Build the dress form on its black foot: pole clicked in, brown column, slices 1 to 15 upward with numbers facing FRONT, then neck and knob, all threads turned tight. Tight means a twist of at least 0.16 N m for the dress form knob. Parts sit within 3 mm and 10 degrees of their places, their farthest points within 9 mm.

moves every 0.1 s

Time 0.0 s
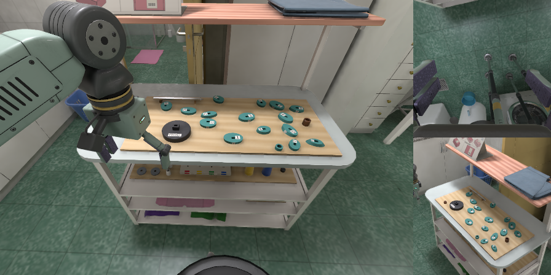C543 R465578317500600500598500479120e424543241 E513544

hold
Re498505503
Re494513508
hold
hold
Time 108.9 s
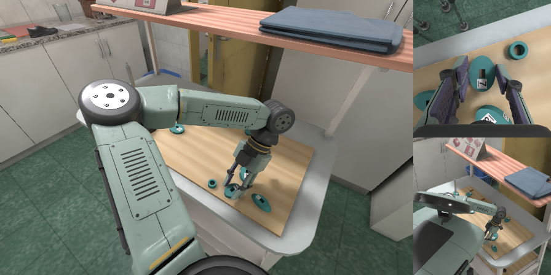C543 R522624330464589473440500580040e459550322 E513544

hold
R500500500500500500494
hold
hold
R500492500
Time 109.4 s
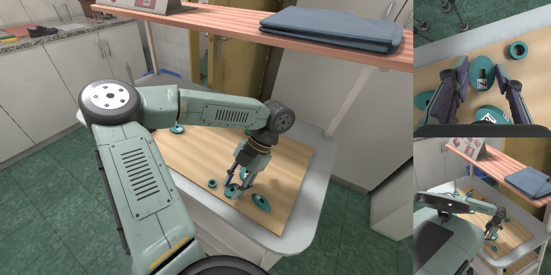C543 R522624330464589473440500580040e459550322 E513544

R498483501500501500500
R489474509502504499500
R479469518503509497500
R470468525504512497500
R466471528504514499500
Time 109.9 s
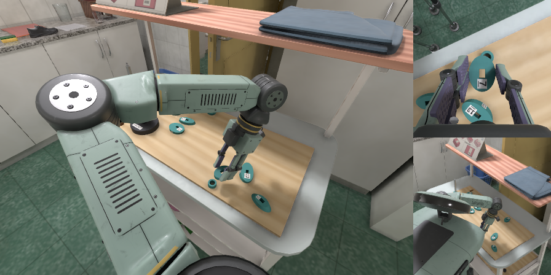C543 R512609338464592482452498588040e453544314 E513544

R464472530503515499500
R463473531503516499500
R463474530502515499500
R463473530502515499500
R463473530502515499500
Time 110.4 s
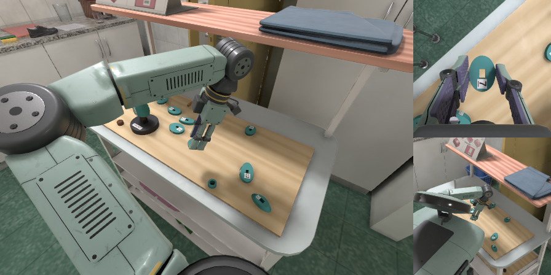C543 R492594355464593497479495598040e442543303 E513544

R463473530501515500500
R463473530500515500500
R464473531500515500500
R464473529501514501500
R464472529501514501500
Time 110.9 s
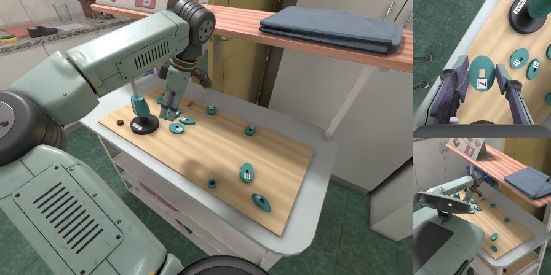C543 R471579370465593506506495600040e439542297 E513544

R465472529500514501500
R465472530499514502500
R465472530500515503500
R465473529500515503500
R464473529500514503500
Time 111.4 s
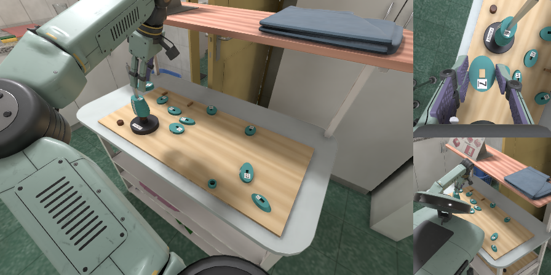C543 R451563386465593514532498595040e441538298 E513544

R464474530500514504500
R464475530501514505500
R464478530502514505500
R468484527502512504500
R475490522502509504500
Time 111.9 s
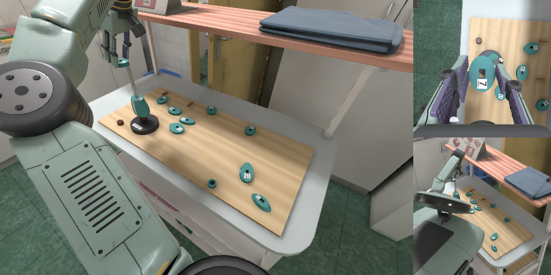C543 R432552400464590523554500584040e448535304 E513544

R485496514502506503500
R493499508502503502500
hold
hold
hold
hold
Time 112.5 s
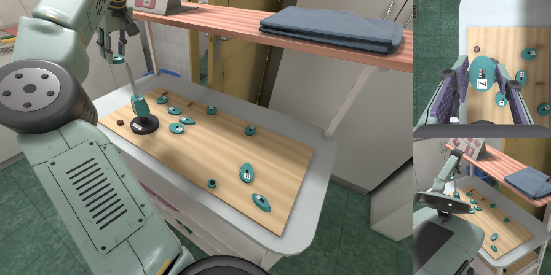C543 R429551403463589526557500582040e449536306 E513544

R505501507
R510501513499500500500
R512504515499500500500
R511507512
R506509507
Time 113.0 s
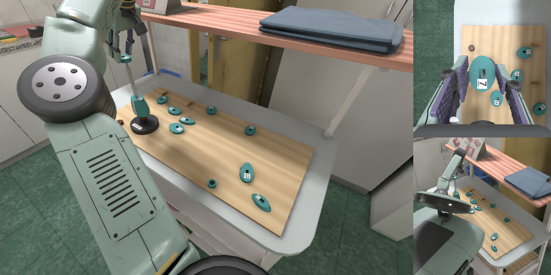C543 R434553409463589525557500582040e455537312 E513544

R502510503
R500510500
R500511499
R500511500
R500514500
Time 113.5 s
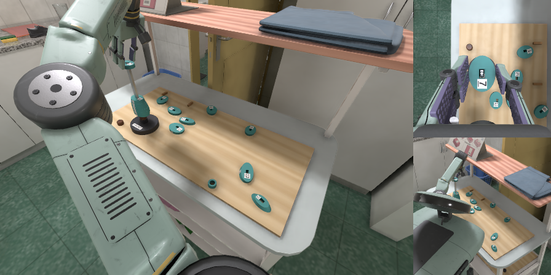C543 R434559410463589526557500582040e452539311 E513544

R500524500
R500536500500500499500
R500542500
R500546500
R500541500e486521497
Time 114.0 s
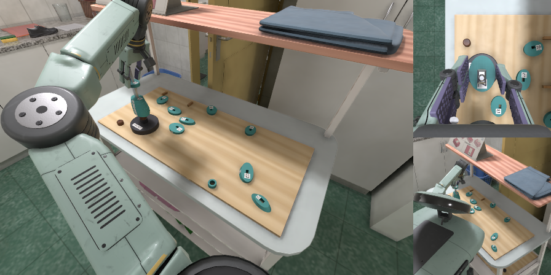C543 R434577409463589525557500582040e444547308 E513544

R500534500e490518500
R500523500e493514499
R500514500e497506501
R500505500e499502500
hold
